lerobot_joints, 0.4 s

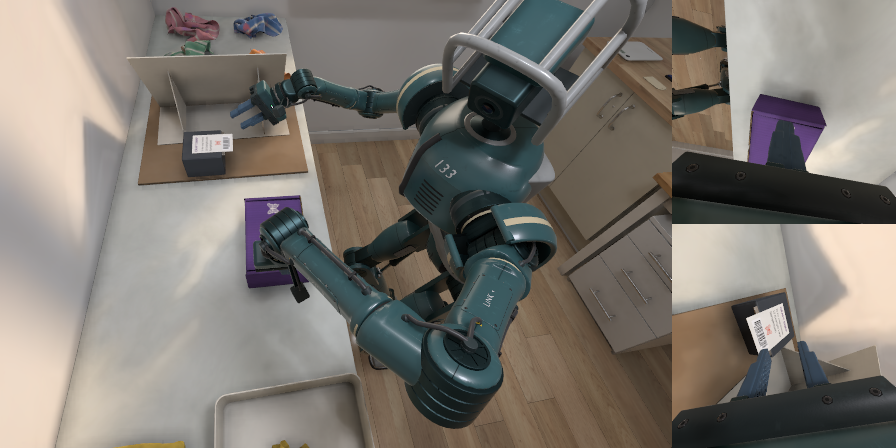R joints 17 50 -5 121 -144 66 -66, 542 -332 162, 86 7 -51, 50 5 86, 36. L joints 121 44 -119 109 116 -67 -33, 431 149 160, 0 -21 -98, 100 4 -1, 0. Torso joints 356. Base. Camera 432 497 815, -15 -57 -81, -99 12 10
{"right_j1.pos": 16.6, "right_j2.pos": 49.6, "right_j3.pos": -4.7, "right_j4.pos": 120.6, "right_j5.pos": -143.5, "right_j6.pos": 65.7, "right_j7.pos": -66.1, "right_grip.pos": 33, "left_j1.pos": 121.3, "left_j2.pos": 43.7, "left_j3.pos": -119.5, "left_j4.pos": 109.2, "left_j5.pos": 116.2, "left_j6.pos": -66.7, "left_j7.pos": -32.7, "left_grip.pos": 0, "t1.pos": 355.6, "forward.pos": 0.0, "left.pos": 0.0, "turn_left.pos": 0.0}

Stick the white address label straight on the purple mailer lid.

{"right_j1.pos": 5.3, "right_j2.pos": 40.9, "right_j3.pos": -3.0, "right_j4.pos": 117.5, "right_j5.pos": -156.0, "right_j6.pos": 49.3, "right_j7.pos": -68.9, "right_grip.pos": 33, "left_j1.pos": 121.3, "left_j2.pos": 43.7, "left_j3.pos": -119.5, "left_j4.pos": 109.2, "left_j5.pos": 116.2, "left_j6.pos": -66.8, "left_j7.pos": -32.7, "left_grip.pos": 1, "t1.pos": 355.3, "forward.pos": 0.0, "left.pos": 0.0, "turn_left.pos": 0.0}
